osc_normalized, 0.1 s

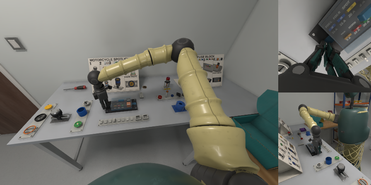R 653 41 32, -1 -1 -100, -97 -25 1, 8. Base. Head -20 39. Camera 131 -30 533, 73 -27 -63, -34 -94 0

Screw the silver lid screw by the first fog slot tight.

[0.023, -0.004, -0.001, 0.004, -0.012, -0.318, 1.00, 0.000, 0.000, 0.000, 0.000, 0.000]
